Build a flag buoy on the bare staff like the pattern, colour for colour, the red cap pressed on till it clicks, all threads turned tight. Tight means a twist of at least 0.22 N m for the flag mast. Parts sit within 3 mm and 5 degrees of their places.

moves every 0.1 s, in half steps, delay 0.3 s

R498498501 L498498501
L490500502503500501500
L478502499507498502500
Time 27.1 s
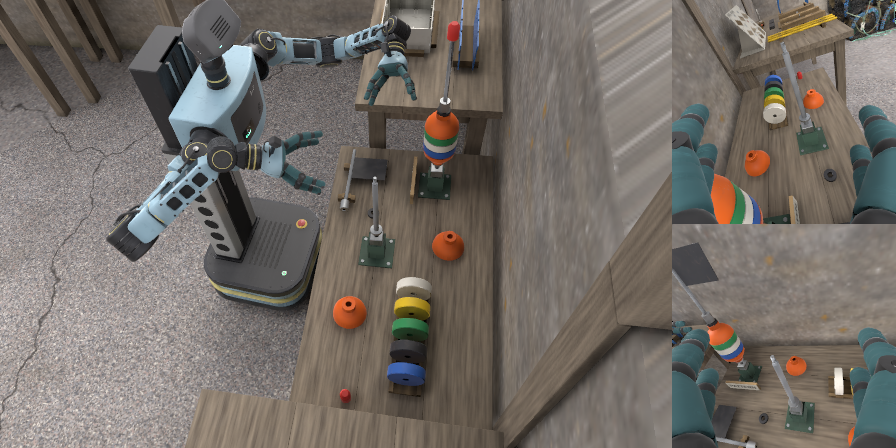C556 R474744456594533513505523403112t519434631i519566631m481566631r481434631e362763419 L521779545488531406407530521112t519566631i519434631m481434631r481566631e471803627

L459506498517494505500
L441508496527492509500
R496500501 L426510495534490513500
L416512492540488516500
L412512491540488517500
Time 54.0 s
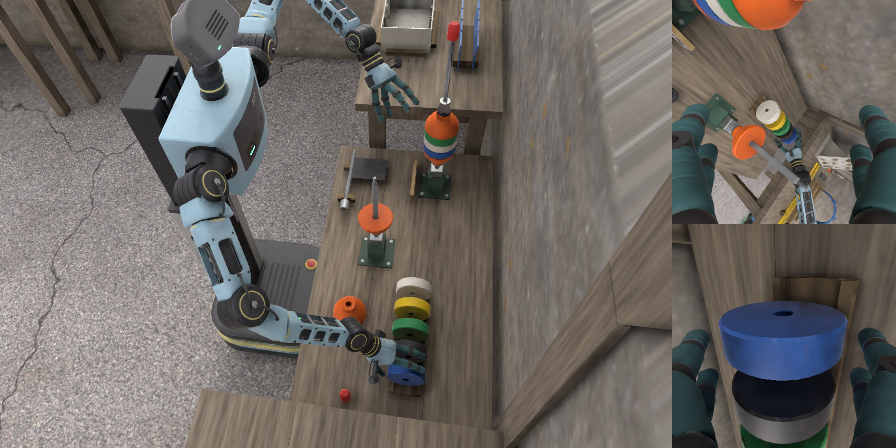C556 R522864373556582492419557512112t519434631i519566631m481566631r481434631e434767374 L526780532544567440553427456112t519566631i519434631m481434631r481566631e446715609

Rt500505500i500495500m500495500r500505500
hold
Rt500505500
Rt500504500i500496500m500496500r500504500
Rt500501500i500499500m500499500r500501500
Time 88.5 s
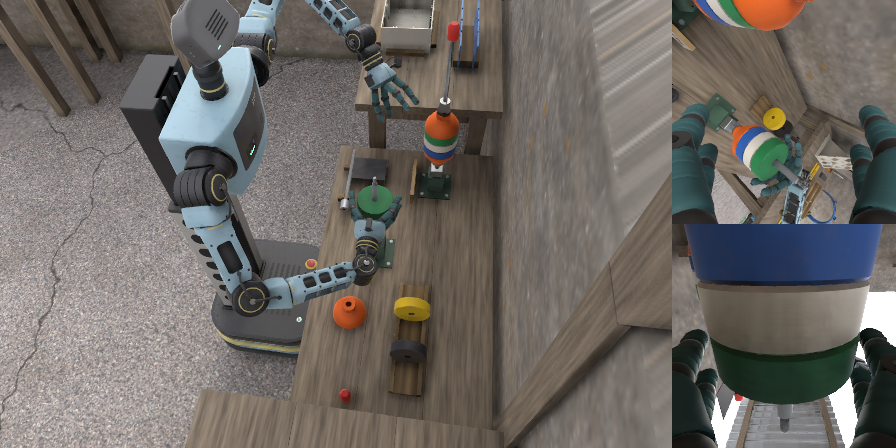C556 R507808471516499599401500516112t519433631i519566631m481566631r481434631e429787391 L526780532544567440553427457112t519566631i519434631m481434631r481566631e446715609

R478506396492500500500t500512500i500488500m500488500
R475516401480498501500t500512500i500489500m500489500r500510500
R472530406468496502500t500512500i500489500m500489500r500510500
R467548409460494504500t500512500i500488500m500489500r500511500
R465564410455494503500t500511500i500489500m500489500r500510500
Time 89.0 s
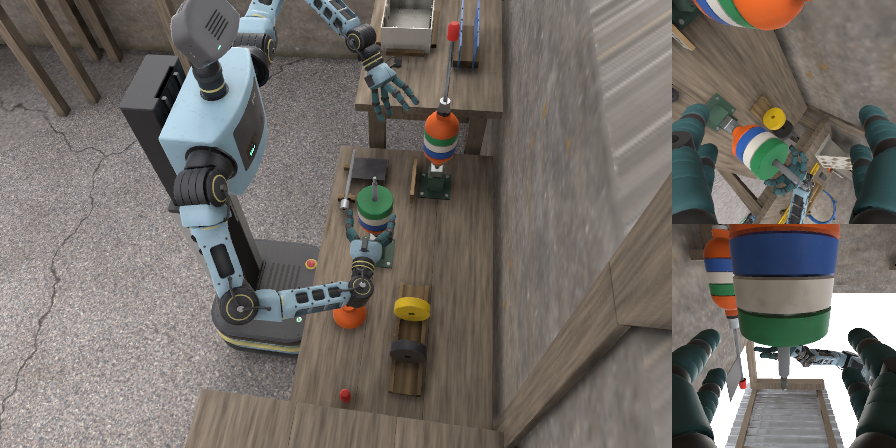C556 R504808453517501599401501517095t519445631i519556631m481556631r481443632e424783384 L526780532544567440553427457112t519566631i519434631m481434631r481566631e446715609

R461578411456494505500t500505500i500490500m500490500r500510500
R458586416456494505500t500504500i500495500m500496500r500504500
R457592422456494505500i500496500m500496500r500504500
R459596430456494505500r500504500
R462598440454494506500t500505499i500491499m500491499r500509499
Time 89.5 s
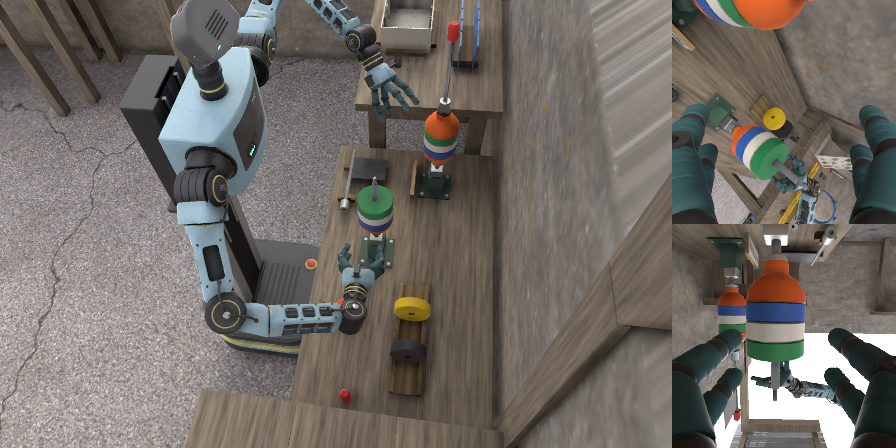C556 R497820433513529595401503513064t519461631i519541631m481541631r481457632e420774374 L526780532544567440553427457112t519566631i519434631m481434631r481566631e446715609

R464596447454494506500t500501500i500499500m500498500r500503500
R467588461454494506500i500501500
R472576472458494507500r500498500
R482560486466496505500t500499500
R489544497478498504500
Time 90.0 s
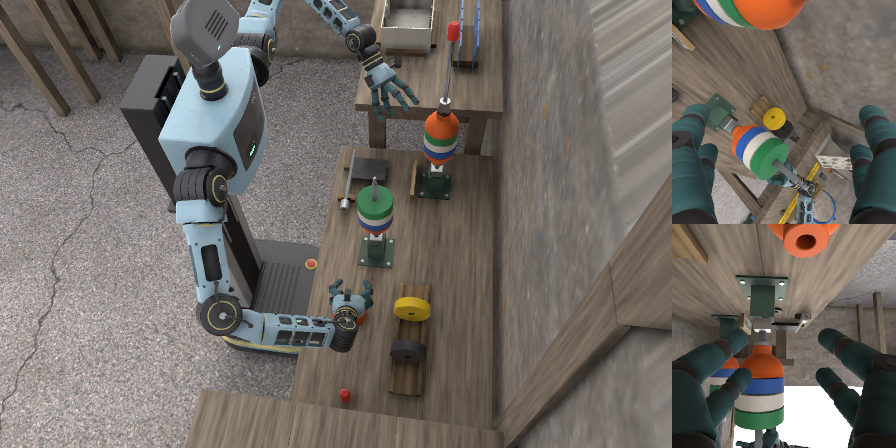C556 R489841418508558581400502508053t519465631i519534631m481535631r481465631e419771372 L526780532544567440553427456112t519566631i519434631m481434631r481566631e446715609

R494526501488498501500
hold
hold
hold
R498498500
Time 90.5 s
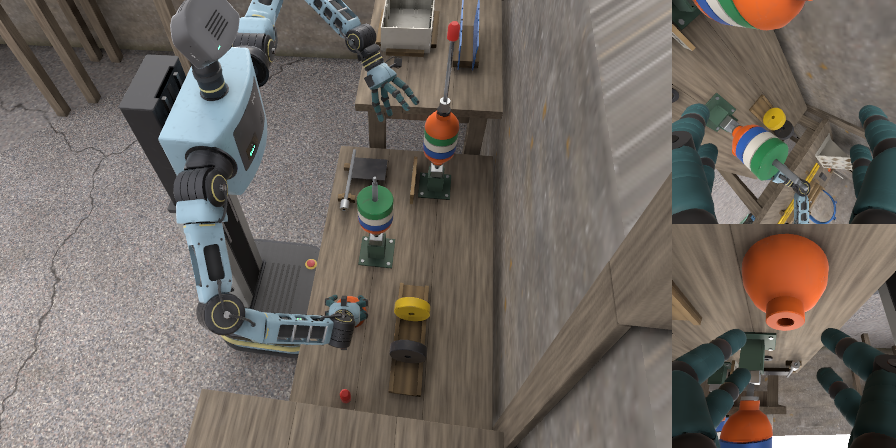C556 R485854415503575567400500505057t519463631i519537631m481536631r481463631e420771372 L526780532544567440553427456112t519566631i519434631m481434631r481566631e446715609

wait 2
R500514515498500500500
R499528527
R499538535
R501538535
R502532532500500500500
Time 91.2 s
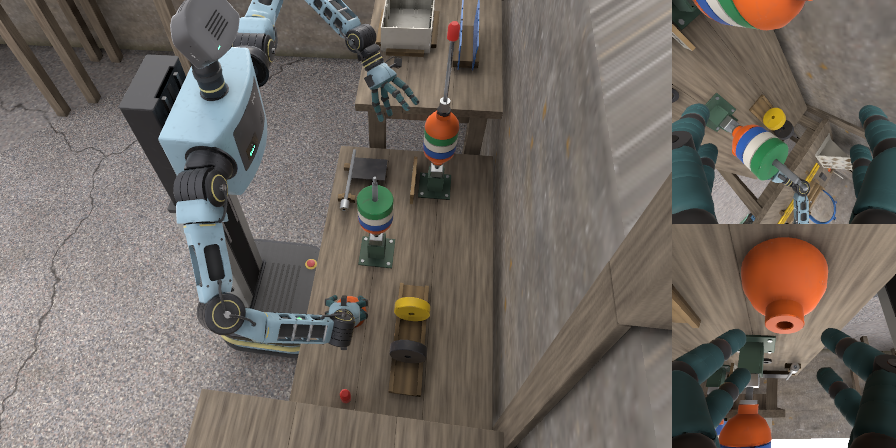C556 R485855415503575566400500505057t519463631i519537631m481536631r481463631e420771373 L526780532544567440553427456112t519566631i519434631m481434631r481566631e446715609

R501528527
R500518516
hold
hold
Rt500506500i500494500m500494500r500506500
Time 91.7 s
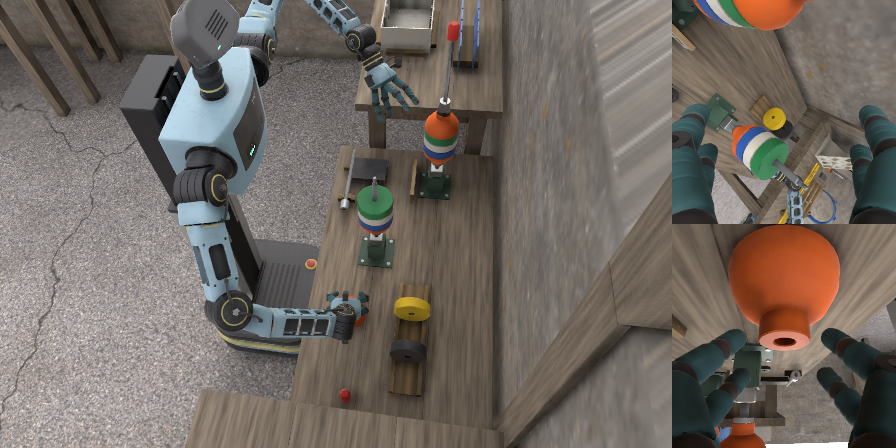C556 R485863422503576565400500504057t519463631i519537631m481536631r481463631e422777377 L526780532544567440553427456112t519566631i519434631m481434631r481566631e446715609

Rt500503500i500498500m500498500r500502500
Rt500509499i500486498m500487498r500513498
Rt500504500i500496500m500495500r500505500
Rt500505500i500495500m500495500r500505500
Rt500504500i500497500m500497500r500504500
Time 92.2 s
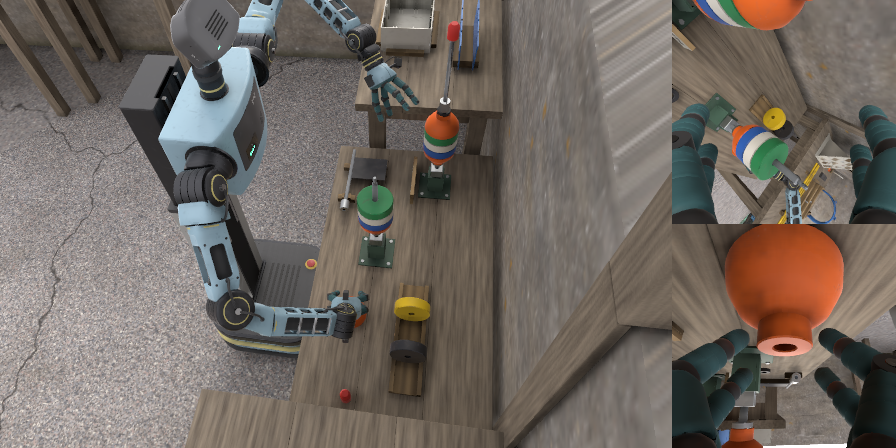C556 R486864423503576565400500504051t519466631i519534631m481534632r481466631e423777378 L526780532544567440553427457112t519566631i519434631m481434631r481566631e446715609

Rt500510498i500484496m500484496r500516496
Rt500503500i500497500m500498500r500503500
Rt500508498i500487497m500488497r500511497
Rt500514496i500479493m500484494r500515495
R498496500t500512497i500482495m500487496r500513496
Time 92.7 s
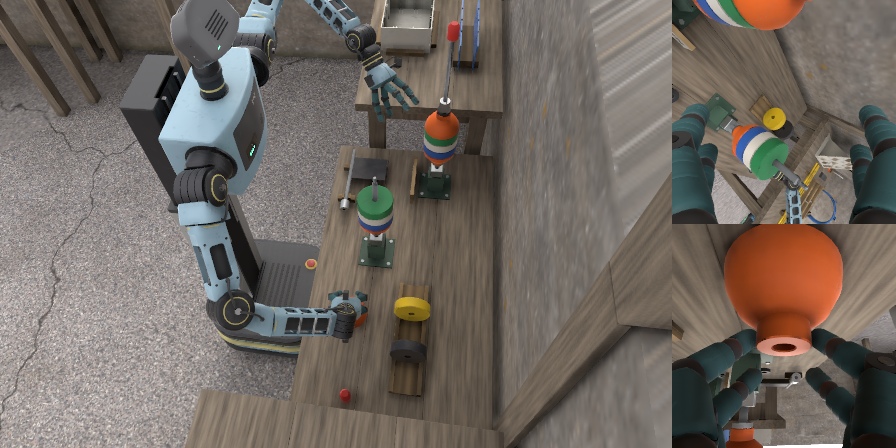C556 R486864423503576565400500504035t519474631i519526631m481524631r481476630e423777378 L526780532544567440553427457112t519566631i519434631m481434631r481566631e446715609

R498476500t500508498i500488496m500497499r500502499
R498452500t500505499i500492498m500507503r500493503
R498434500t500503500i500494499m500511504r500489504
R498432500t500501500i500496499m500510503r500490503
R498450500t500501500i500497500m500508502r500492502
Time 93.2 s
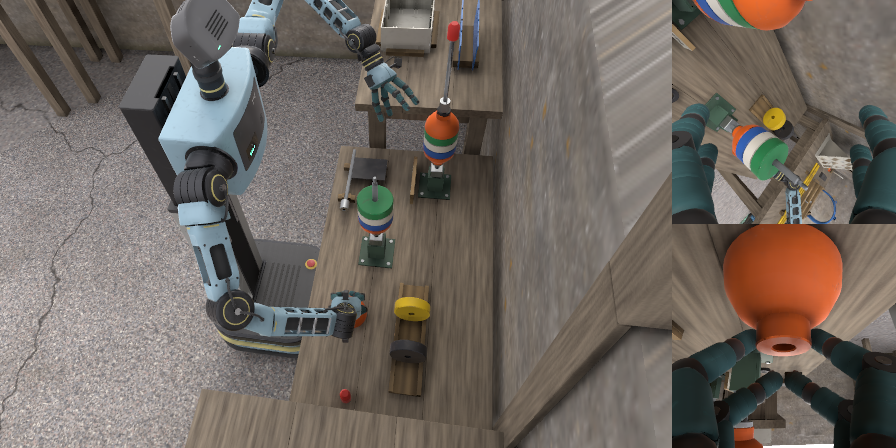C556 R485863423503576565400500504034t519475630i519525631m481508626r481491626e422777377 L526780532544567440553427457112t519566631i519434631m481434631r481566631e446715609

Rt500501500i500499500m500506501r500494501
Rm500505501r500495501
Ri500497499m500502500r500498500
Rt500504499i500494498m500497499r500503499
R498496500t500507498i500490497m500492498r500508498
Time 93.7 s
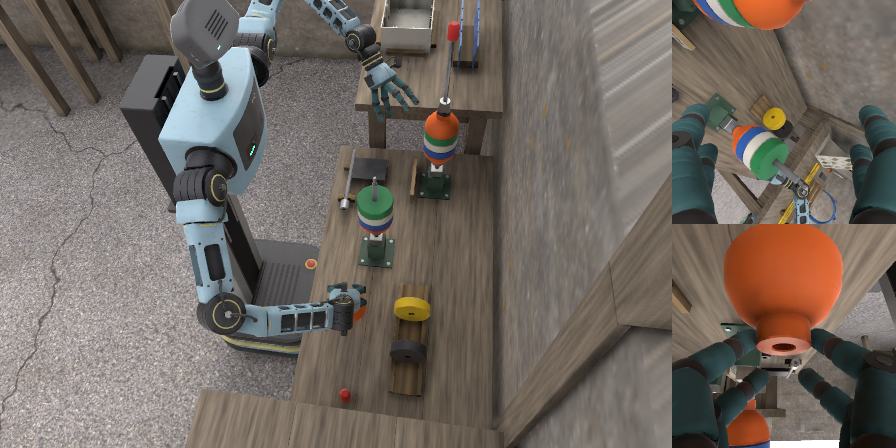C556 R485852423503576565400500505036t519474631i519526631m481521630r481478630e420771372 L526780532544567440553427457112t519566631i519434631m481434631r481566631e446715609

R500484500501498504500i500490498m500492498r500508498
R502466501502494508500t500509498i500489497m500493498r500507498
R510440506503486514500t500506499i500491498m500498500r500502500
R514416513506478517500t500505500i500493499m500502501r500498501
R521392517507474521500t500503500i500495500m500505502r500495502
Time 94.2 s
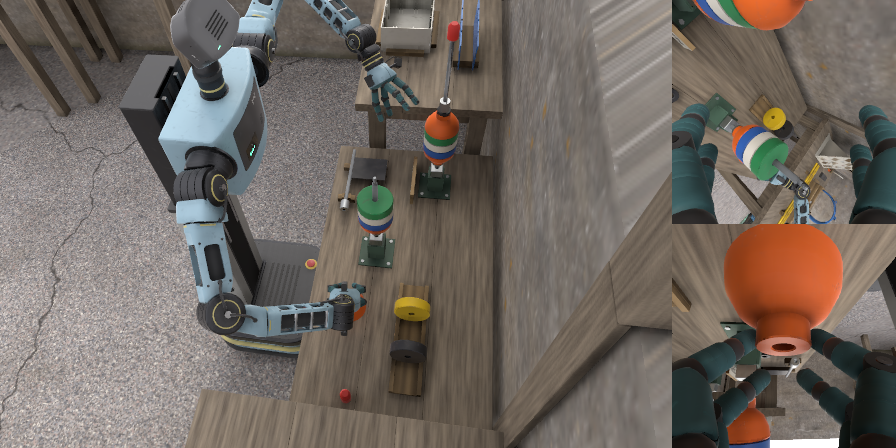C556 R485851423502576565400499504034t519474630i519525630m481517629r481482629e420770372 L526780532544567440553427457112t519566631i519434631m481434631r481566631e446715609

R522376521509474520500t500503500i500496500m500505502
R523368525508476516500t500502499i500496499m500505501r500495501
R524366529507476513500i500497499
R523366535506478509500t500501499m500503500r500497500
R524368537506480507500t500501500
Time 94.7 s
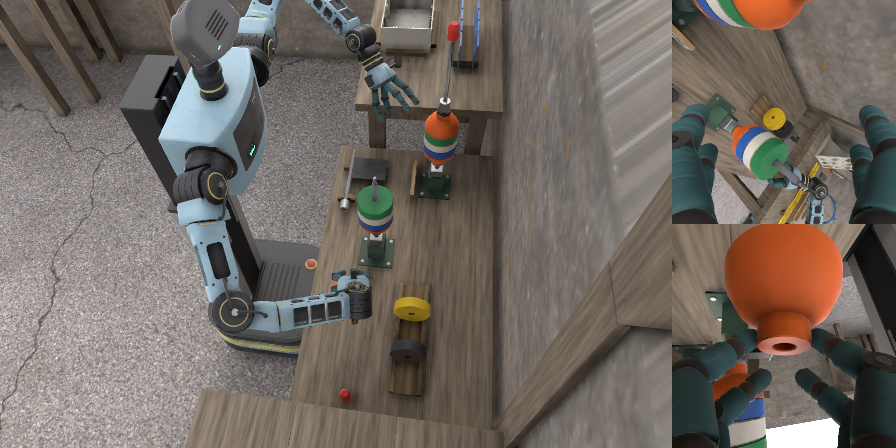C556 R489833426484572567401487490035t519475631i519526631m481518630r481481630e427767372 L526780532544567440553427456112t519566631i519434631m481434631r481566631e446715609

R525370541505482505500t500502500
R524370544504482501500t500505499i500492498m500496499r500504499
R525372549504482499500t500507498i500489497m500493498r500507498
R524374554503484495500t500507499i500490498
R524378560502484493500t500505500i500492499m500497500r500502500
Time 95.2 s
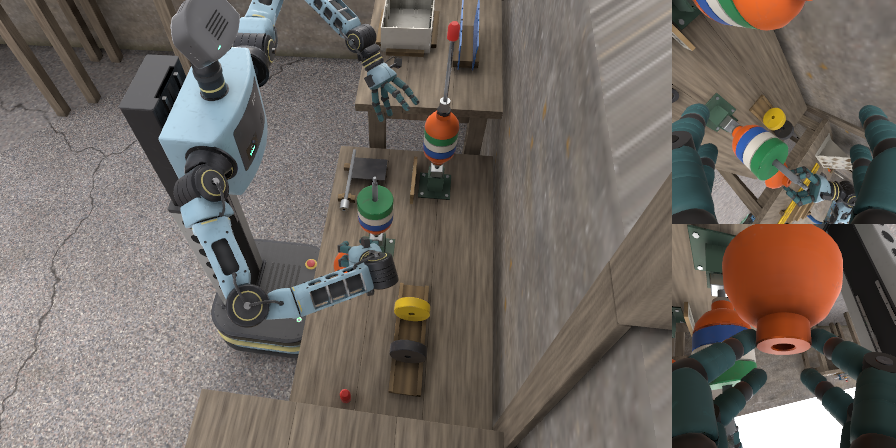C556 R494805433469568566405482474036t519474631i519526631m481522630r481477630e438763373 L526780532544567440553427456112t519566631i519434631m481434631r481566631e446715609

R525380566501484489500t500504500i500494499m500502501r500498501
R523386575500484484500t500503499i500495499m500504501r500496501
R523392583499486480500t500502499i500496499m500504501r500496501
R522404594496488476500i500497499m500504501r500496501
R522418602496490476500t500502500
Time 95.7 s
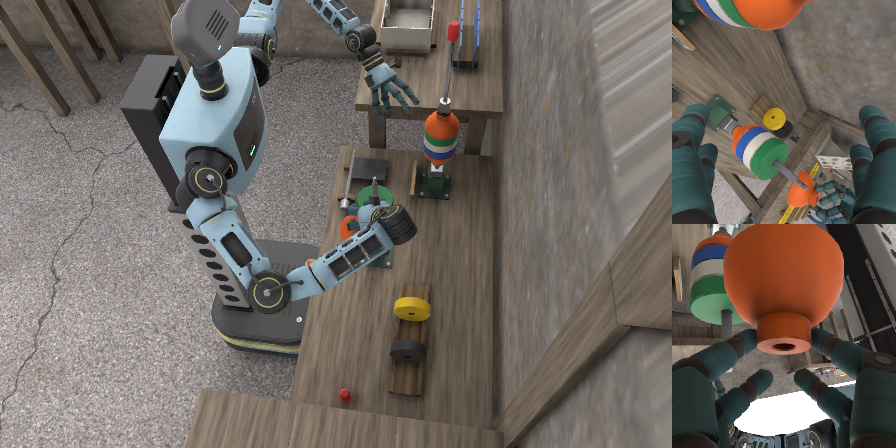C556 R500775446463569562409486461035t519475631i519526631m481517630r481482629e455756381 L526780532544567440553427456112t519566631i519434631m481434631r481566631e446715609

R520446612497494482500
R516476611t500501500i500497500m500502501r500498501
R511510582i500498500
R504530547
R500530515m500501500
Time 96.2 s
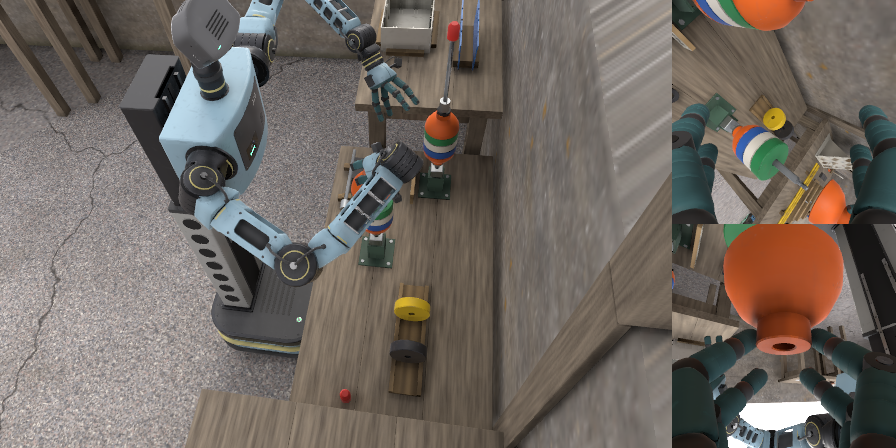C556 R505758465469576557411498454036t519474631i519526631m481521630r481478630e467749392 L526780532544567440553427457112t519566631i519434631m481434631r481566631e446714609

hold
hold
hold
hold
R500510498
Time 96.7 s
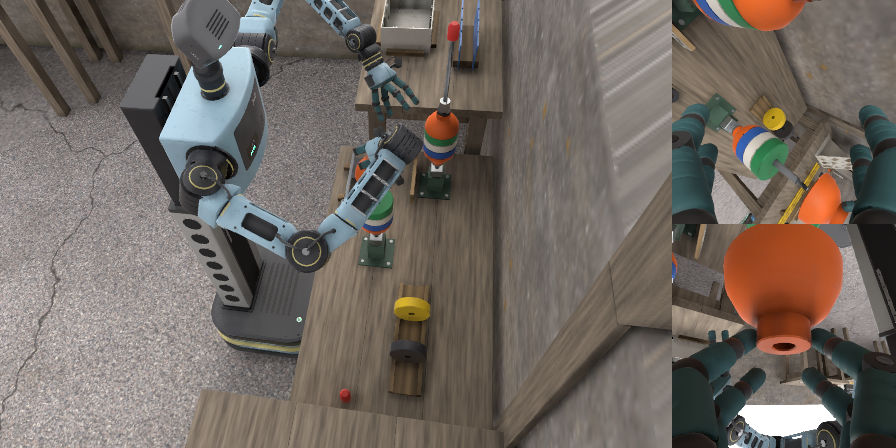C556 R506762476470576558411499454036t519474631i519526631m481523631r481476631e470750398 L526780532544567440553427456112t519566631i519434631m481434631r481566631e446714609

R501524498502500501500
R501534496
R499540496
R498542499
R498542499
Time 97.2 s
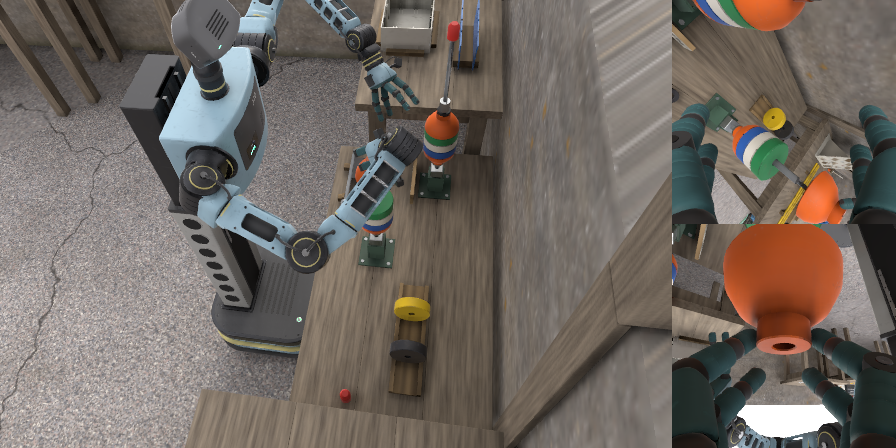C556 R507764476470576558411499454036t519474631i519526631m481523631r481476631e470751398 L526780532544567440553427457112t519566631i519434631m481434631r481566631e446715609

R498542499
R497544497
R498552499
R498560499
R498562499
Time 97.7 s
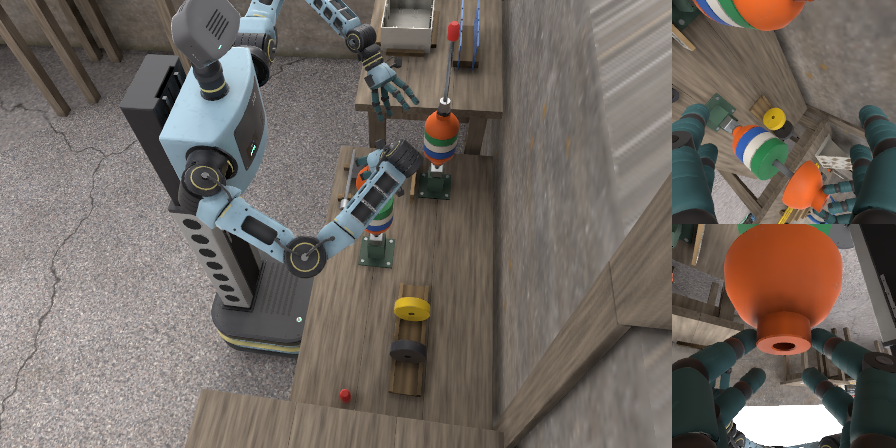C556 R507773476469575558411499454036t519474631i519526631m481523631r481476631e468755397 L526780532544567440553427457112t519566631i519434631m481434631r481566631e446715609

R498558499
R498544499
R498532499t500501500i500498500
R498518499i500499500
R498510499t500499500i500501500m500501500r500499500
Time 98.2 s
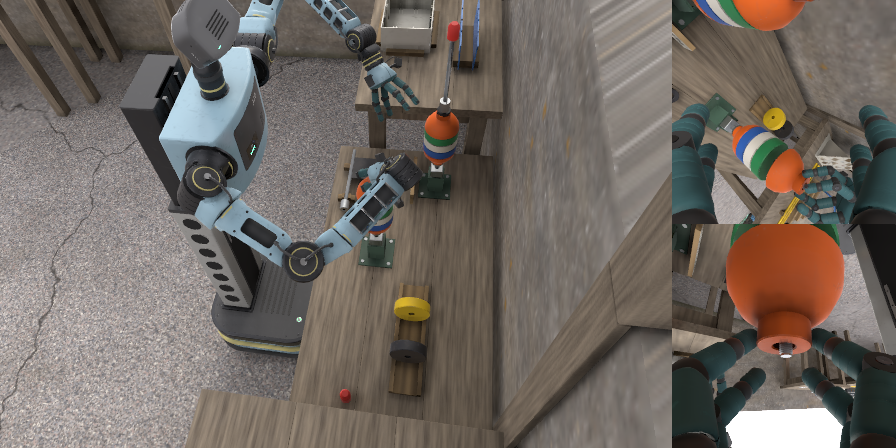C556 R507786476469575558411499454036t519474631i519527631m481523631r481476631e465761397 L526780532544567440553427457112t519566631i519434631m481434631r481566631e446715609

Rt500496500i500503500m500504500r500496500
Rt500494500i500505500m500506500r500494500
Rt500491500i500510500m500512500r500489500
Ri500507500
Rr500493500
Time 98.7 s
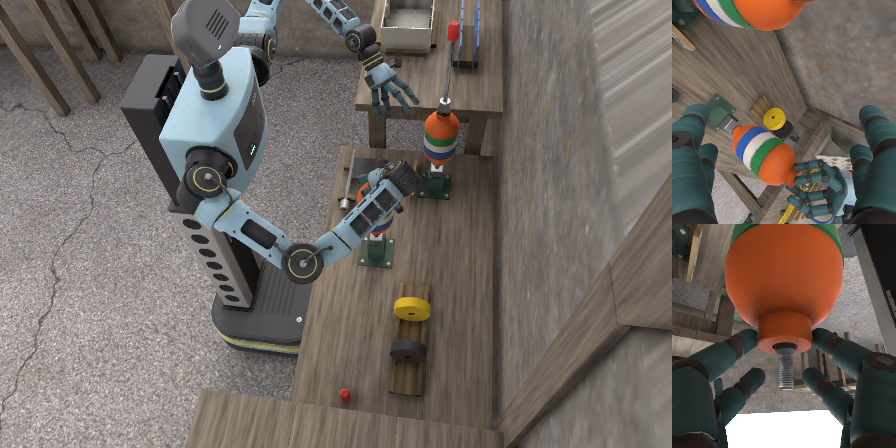C556 R507790476469575559411499454039t519473631i519528632m481524631r481475631e465762397 L526780532544567440553427457112t519566631i519434631m481434631r481566631e446715609

hold
hold
hold
hold
hold
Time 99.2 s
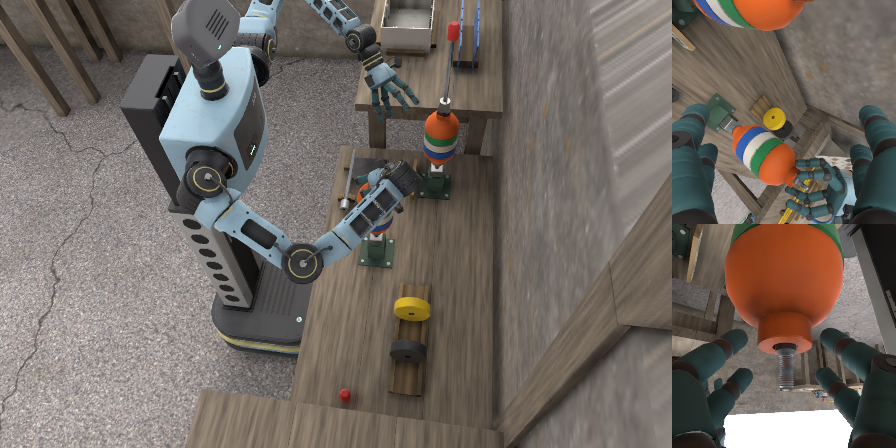C556 R507790476469575558411499454056t519464631i519536632m481536631r481464631e465762397 L526780532544567440553427457112t519566631i519434631m481434631r481566631e446715609

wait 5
R505486486 L493516498500502500500t500494500i500506500m500506500r500494500
R510470473t500505500i500495500m500495500r500505500 L488538495499506502500t500488500i500512500m500512500r500488500
R520446456500500498500 L480566493496514509500t500488500
R523432445499498494500t500505500m500495500r500505500 L473586492498524515500t500489499i500510499m500511499r500490499
R518432442494492483500t500505500i500495500m500495500r500505500 L466606490504530516500t500488499i500510499m500511499r500490499e490688502
R508442444489486472500t500505500i500494500m500495500r500505500 L464620487514530515500t500488494i500511499m500511498r500489499
R502452450484480463500t500505500m500495500r500505500 L464630478521526511500t500486487i500512492m500512490r500488492
R497456449484478461500t500506500i500494500m500495500r500505500 L465632470527522510500t500484483i500513487m500515485r500486487
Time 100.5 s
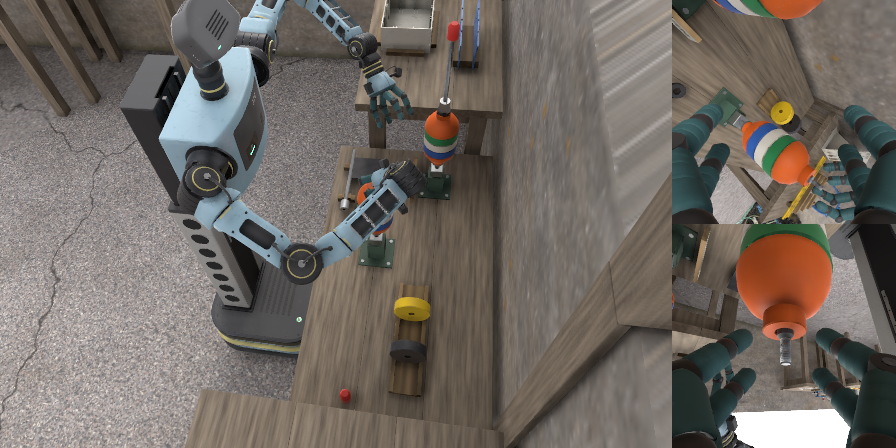C556 R510782470470576558411500454047t519469631i519532632m481532631r481468631e465758395 L523789531537568436552428454091t519553631i519446632m481446631r481554631e447726611

R497458447484476461500t500506500i500494500m500495500r500506500 L468632465531520507500t500487486i500516483m500516484r500484483
R496458443484476463500t500506500i500494500m500495500r500506500 L470630464534518506500t500494494i500513486m500512487r500487486
R495458441482476463500t500506500i500493500m500495500r500506500 L472630462536516505500t500497496i500509490m500505494r500491490
R495456439482474463500t500506500i500493500m500495500r500506500 L472630462536514505500i500504495m500503496r500497495
R492456438482474463500t500506500i500493500m500495500r500506500 L474630461541514506500t500498499i500502499m500502499r500498499
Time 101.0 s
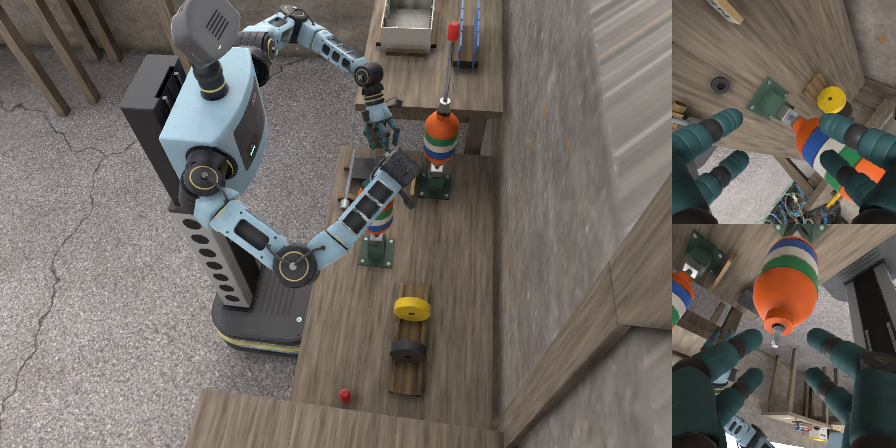C556 R512772458484587547420516442032t519477631i519525632m481525631r481475631e464750388 L516817527518579441548441435049t519530614i519465620m481466619r481535620e447760605

R492456436482474463500t500506500i500493500m500495500r500506500 L474630461543514506500t500493497i500510496m500511495r500490496
R492456436480474464500t500506500i500493500m500495500r500506500 L476624461547512507500t500501500i500500499m500501499r500500499
R492456436481472466500m500495500r500506500 L476618463547512507500t500502500
R492456436481472466500m500495500 L481606468547510507500r500504501
R490458437481472466500i500498499m500497500r500501500 L482594471543508506500i500498501
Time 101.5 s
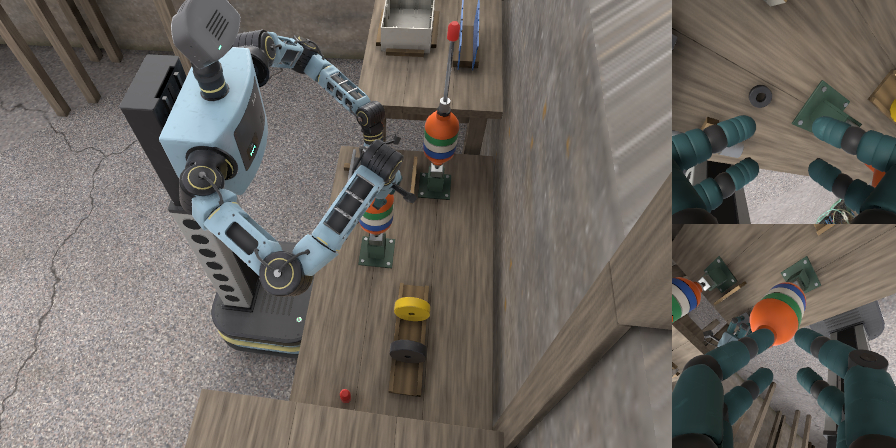C556 R511763445502594534439528426013t519486631i519515632m481518631r481484631e459744380 L510847519507593464541464416034t519525611i519475611m481475611r481525611e453777591

R490460437479474466500m500496500r500502500 L486574479534506504500
R489462439479474466500 L490556486523504502500m500499500
R489462441479474466500 L494532493
R488464443479474466500i500501500
R489466447477474465500
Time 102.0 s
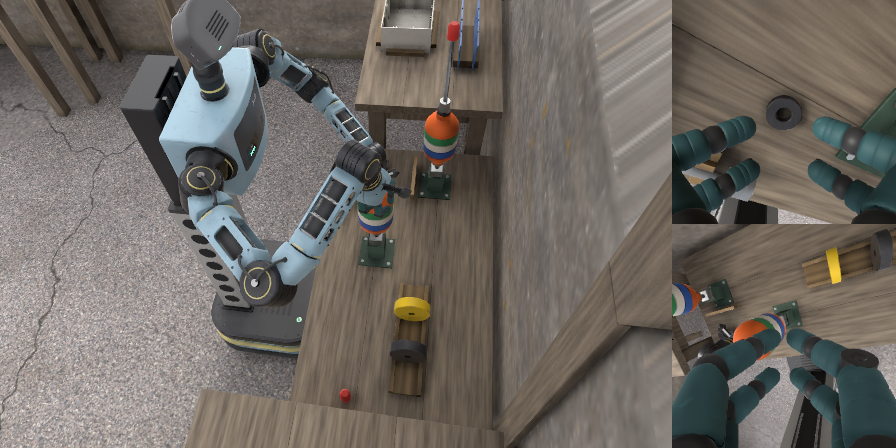C556 R511754431521595523464529412003t519490631i519510631m481512631r481489631e451739373 L506870513500600495536495407036t519526610i519474611m481474611r481526610e460788571

R489470449475476465500
R490472451475478467500
R490472453478480469500
R491474455483484475500
R492476461490490484500
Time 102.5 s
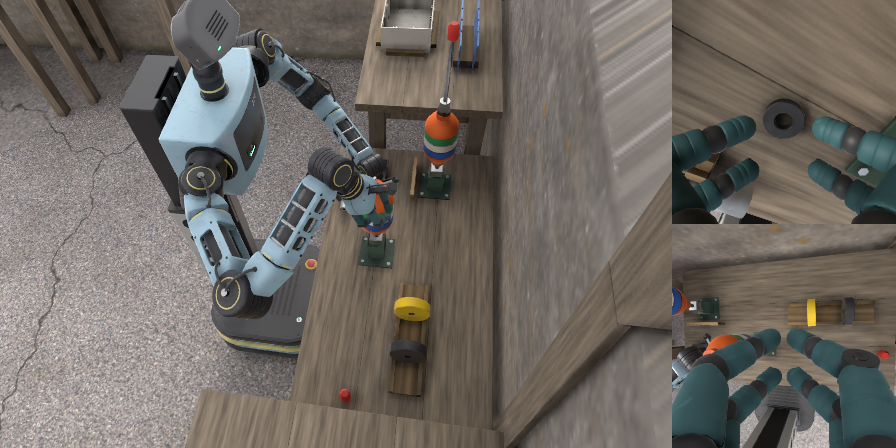C556 R509746418542590514488520403004t519490631i519510631m481510631r481490631e439737365 L506874512500600500535500406036t519526610i519474611m481474611r481526610e461789566

R494484475494496493500
R497490488
hold
hold
hold
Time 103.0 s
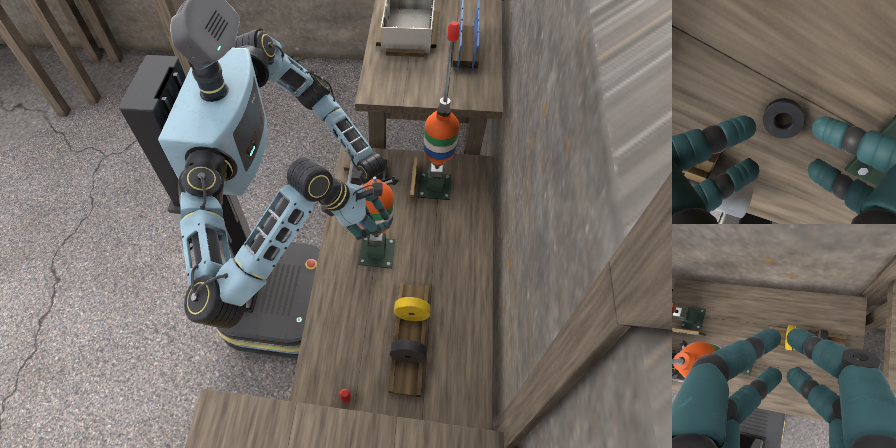C556 R508741409555583509502510401004t519490631i519510631m481510631r481490631e428734361 L506874512500600500535500406036t519526610i519474611m481474611r481526610e461789566

hold
hold
R497500505
hold
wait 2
R499498502
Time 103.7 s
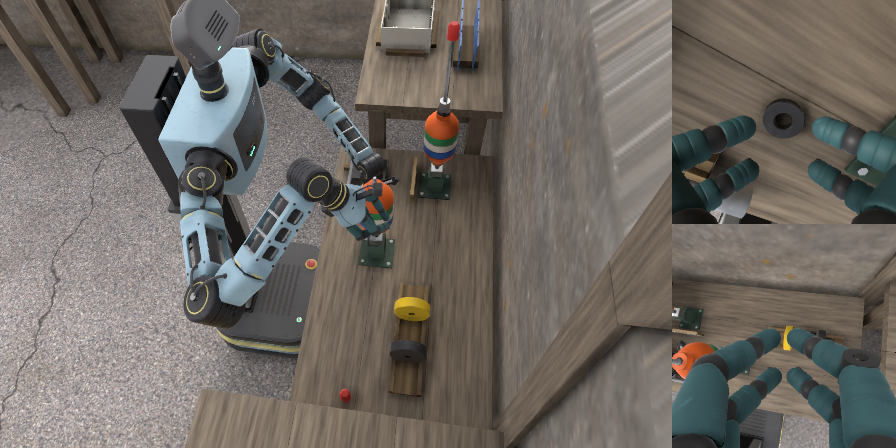C556 R508741408555583509501509400004t519490631i519510631m481510631r481490631e428734361 L506874512500600500535500406036t519526610i519474611m481474611r481526610e461789566

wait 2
L500516502
L500532502502498500500
L500544502
L500544502
L500540502
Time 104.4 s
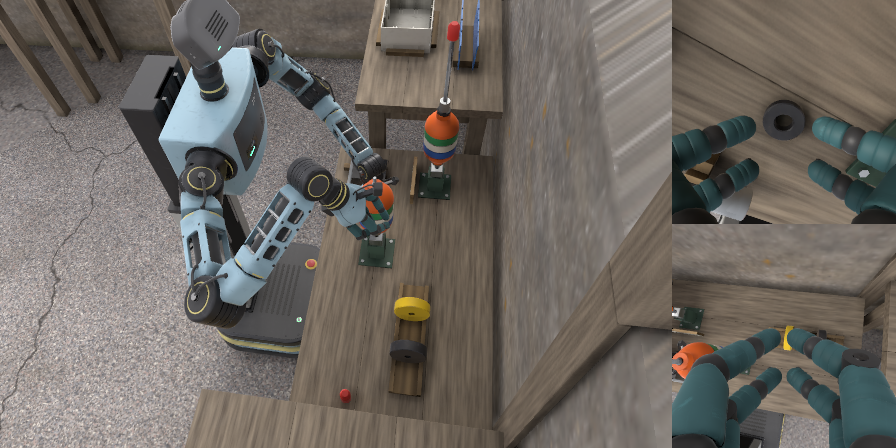C556 R508741409555583509501509400004t519490631i519510631m481510631r481490631e428734362 L506875512500600500535500406036t519526610i519474611m481474611r481526610e461789566

L499532502
L498520500
hold
hold
Lt500496499i500503499m500504499r500496499
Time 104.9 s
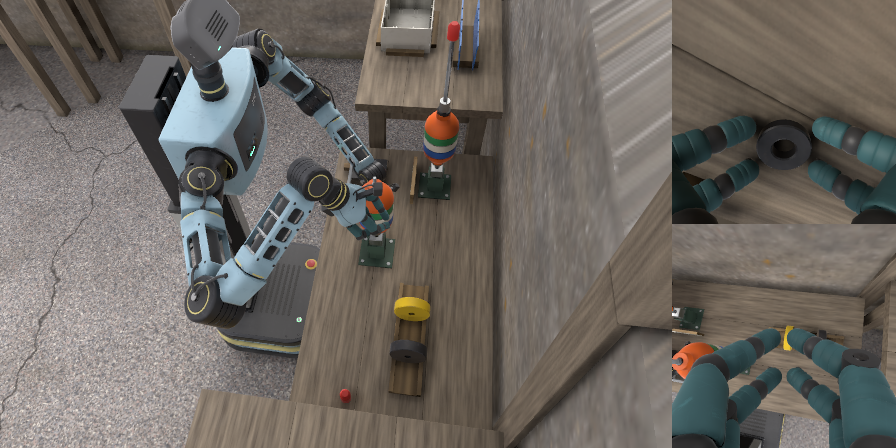C556 R508741409555583509501509400004t519490631i519510631m481510631r481490631e428734362 L506884512500600501536501407036t519526610i519474611m481474611r481526611e461791561

hold
Li500503499
Lt500495499i500503499m500506499r500495499
Lt500495500i500506500r500495500
Lt500495500m500505500r500495500
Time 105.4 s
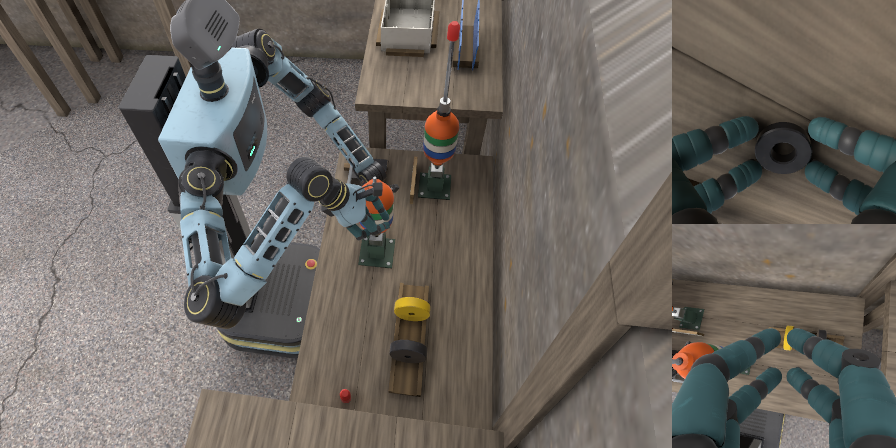C556 R508741409555583509501509400004t519490631i519510631m481510631r481490631e428734362 L506884512500600501536501407031t519523609i519476610m481477610r481523609e461791560

Lt500495500i500505500m500500499r500500501
Lt500500499i500501499m500501499r500499499
Lt500499499i500503498m500504498r500497498
Lt500498498i500504497m500506497r500495497
Lt500498499i500503498m500505498r500496498
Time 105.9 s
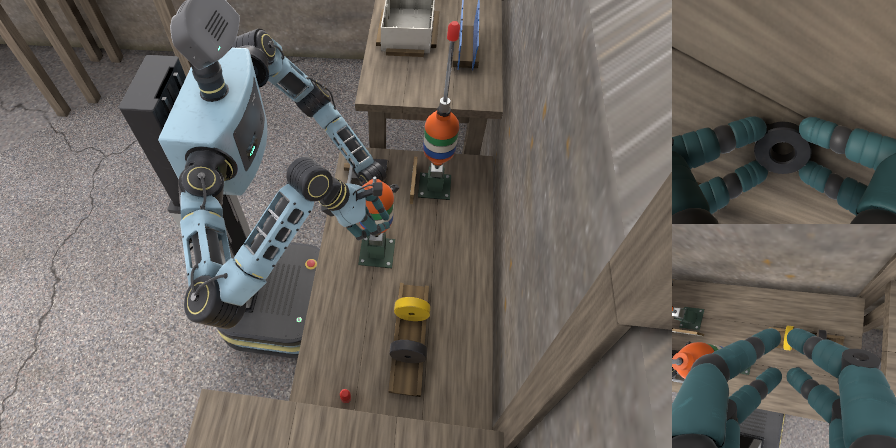C556 R508741409555583509501509400004t519490631i519510631m481510631r481490631e428734362 L506884512500600501536501407020t519517609i519481610m481480609r481519609e461791560

L499492502
L499482502m500503499
L499468502
L499458502
L498454500m500504498e495496522
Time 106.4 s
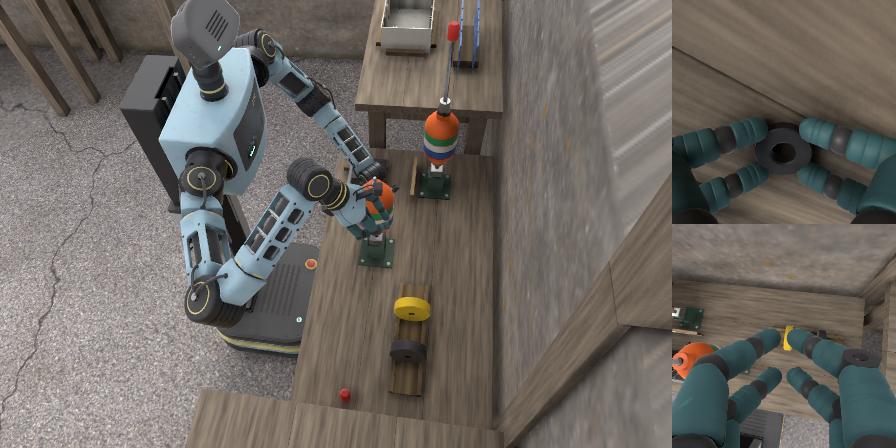C556 R508741409555583509501509400004t519490631i519510631m481510631r481490631e428734362 L506884512500600501536501407020t519517609i519482608m481482609r481518608e461791560

L500458500t500498499
L500472500
hold
hold
hold
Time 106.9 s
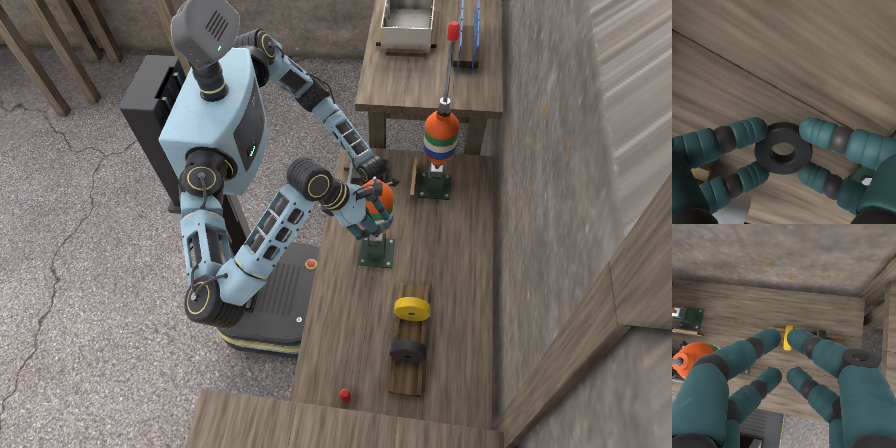C556 R508741409555583509501509400004t519490631i519510631m481510631r481490631e428734362 L506876512500600501536501407020t519517609i519482608m481482609r481518608e460790565

L499482502
L499460502498502500500
L502428501496506501500
L505402503495512503500
L509384504491520506500
L511374503488528509500
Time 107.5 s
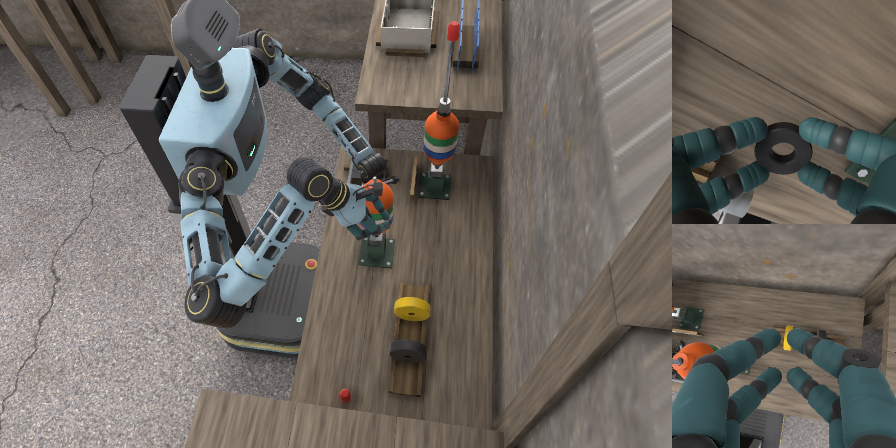C556 R508741409555583509501509400004t519490631i519510631m481510631r481490631e428734362 L506871512500600500535500406020t519517609i519482608m481482609r481518608e461788568

L515370502484534510500
L516368500484538510500
L518366497484540508500e531464517
L519368493484542508500
L519368487485540506500
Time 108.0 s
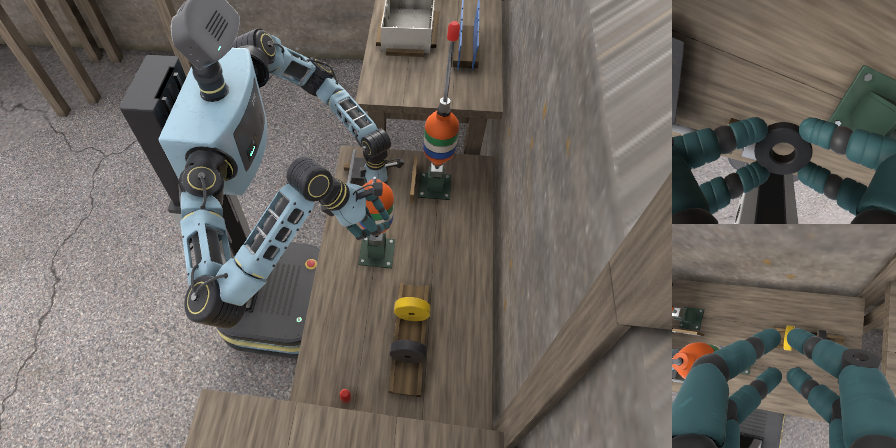C556 R508741409555583509501509400004t519490631i519510631m481510631r481490631e428734362 L508848512496600494521495402020t519517609i519482608m481482609r481518608e464782576

L518370481486540503500
L515370471488538503500
L511372464490538501500e558452477
L506376451491538498500e566434475
L502380442495538495500e571416471
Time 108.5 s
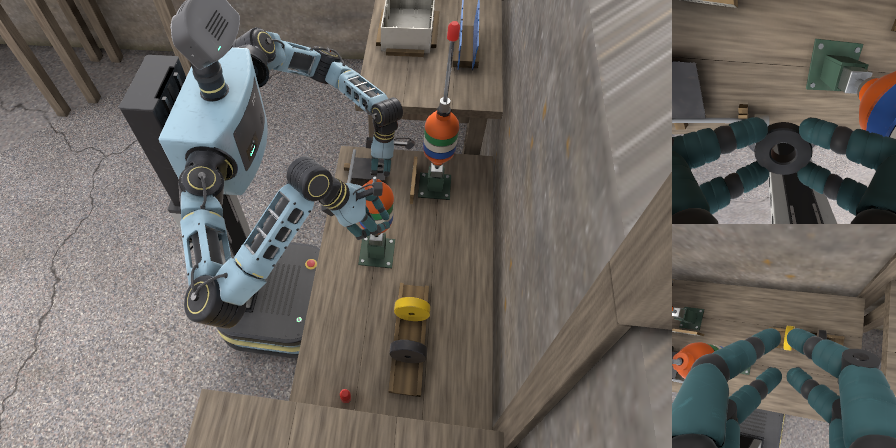C556 R508741409555583509501509400004t519490631i519510631m481510631r481490631e428734362 L512820510488598485492484402020t519517609i519482608m481482609r481518608e471775578

L496390429498536492500e572408459
L489398418501532489500e569406445
L480412404509530485500e564408426
L474426397513528480500e557404407
L468448399517524479500e545412400
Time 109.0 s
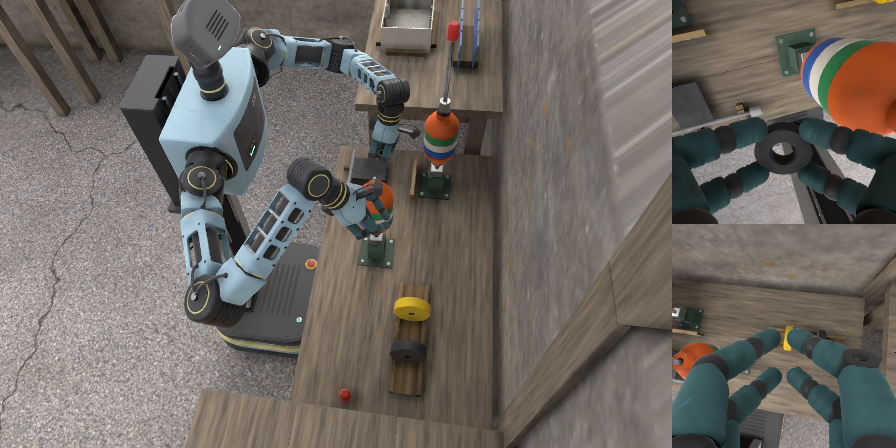C556 R508741409555583508501509400004t519490631i519510631m481510631r481490631e428734362 L514794499486598484465480409020t519517609i519482608m481482609r481518608e485761573

L468470409520516480500e530426399
L475500436514510488500e516450432
L485520467507504494500e507474461
L493524489e501494489
Le500506498
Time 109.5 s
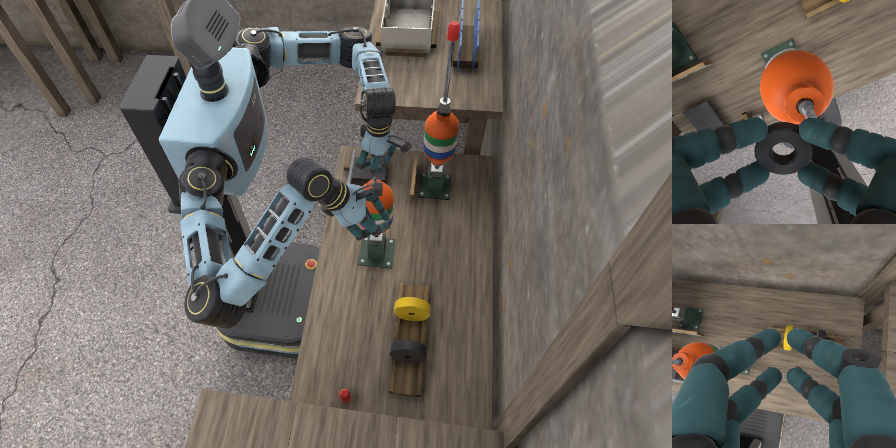C556 R508741408555583508501509400004t519490631i519510631m481510631r481490631e428734362 L509780478497600496446495416020t519517609i519482608m481482609r481518608e497741554

hold
hold
hold
L499512502500500498500
L499526502
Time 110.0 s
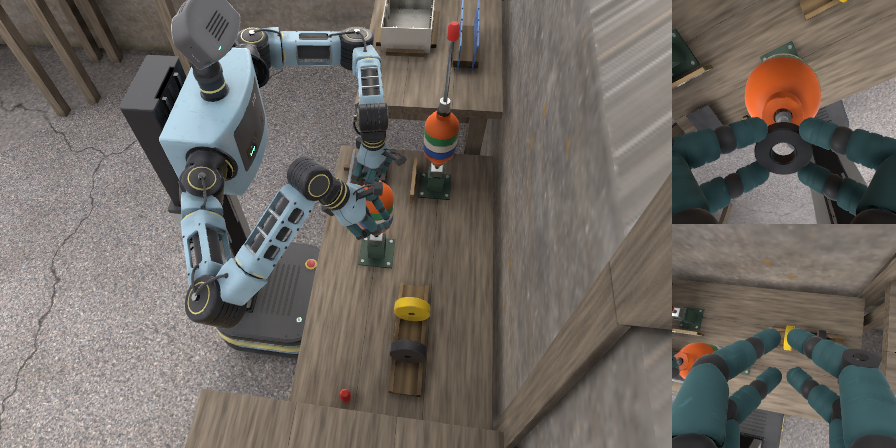C556 R508741409555583509501509400004t519490631i519510631m481510631r481490631e428734362 L508783474500600500444499417020t519517609i519482608m481482609r481518608e497738549

L499540502
L499544502
L499542502
L499534502i500501500m500503498r500498499
L499522502t500499500m500501500r500499500
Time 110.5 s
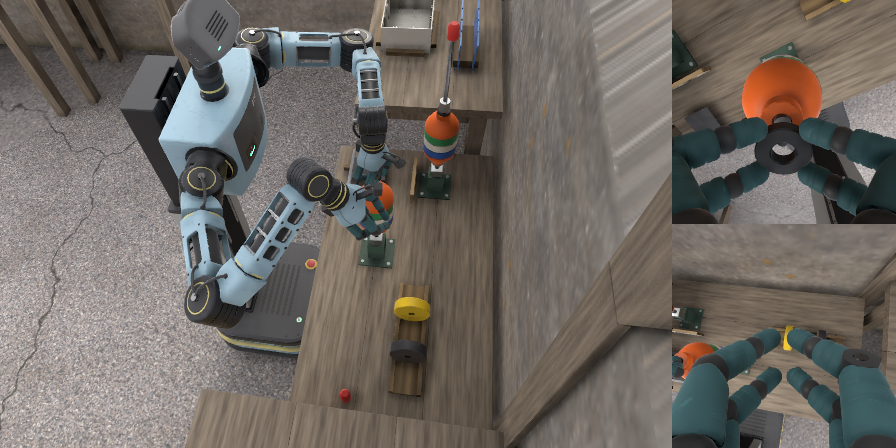C556 R508741409555583509501509400004t519490631i519510631m481510631r481490631e428734362 L508787473500600499444500417020t519517609i519482608m481482609r481518608e497740549

Lt500501500i500499500m500499500r500501500
L499504502t500504500i500497500m500497500r500503500
Lt500506500i500495500m500495500r500505500
Lt500508501i500493501m500493501r500507501
Lt500505501i500495501m500495501r500505501
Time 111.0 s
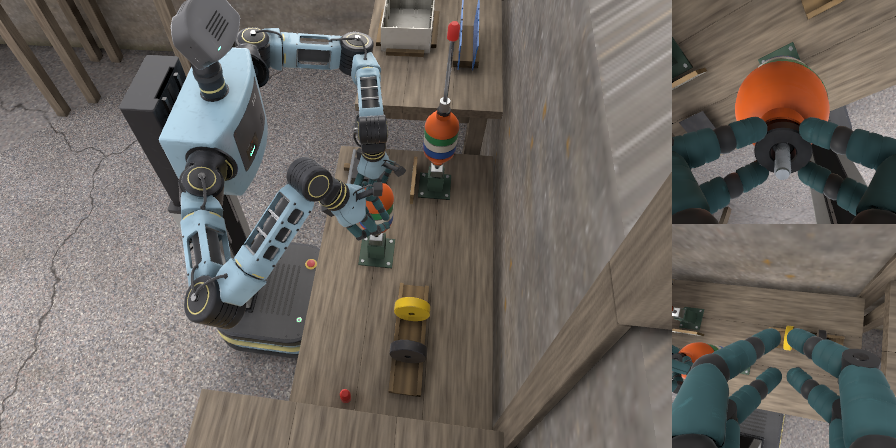C556 R508741409555583509501509400004t519490631i519510631m481510631r481490631e428734362 L508793474500600500444500417021t519518609i519481609m481481609r481518609e497743550

Li500498501
hold
hold
hold
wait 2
L497480503
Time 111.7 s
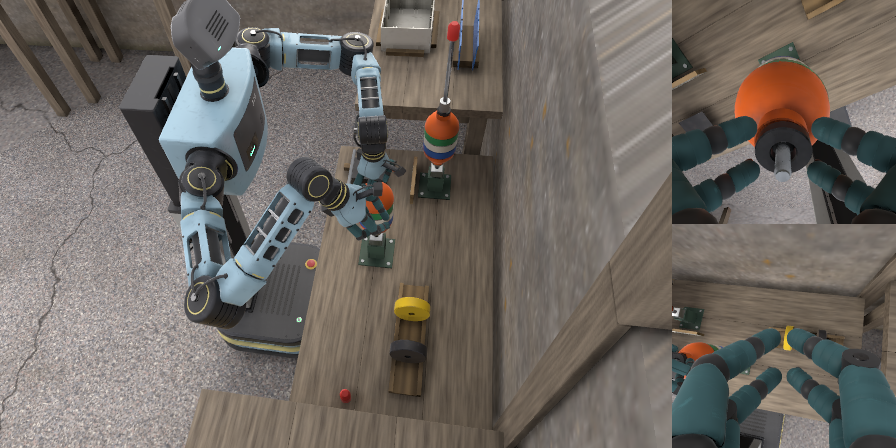C556 R508741409555583509501509400004t519490631i519510631m481510631r481490631e428734362 L508794474500600499444500417035t519525610i519475610m481474610r481525610e497743550

L497460505
L500428508498498500500
L504408516495496503500
L512398532485488508500
L522402552478480512500
L528410576473472515500
L532414591471468518500
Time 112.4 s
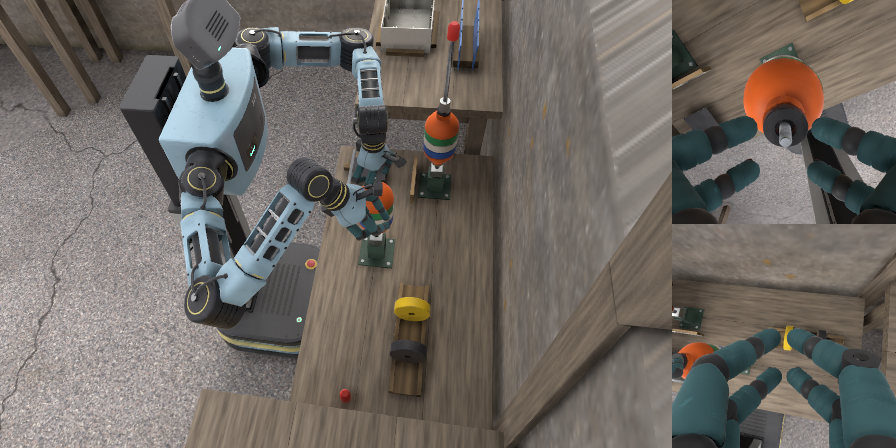C556 R508741408555583509501509400004t519490631i519510631m481510631r481490631e428734362 L508784474500600498445498416035t519525610i519475610m481474610r481525610e497739551

L531420604472466520500
L530424610472466520500
L525430615474466519500
L522436618474466519500
L516444618476464519500
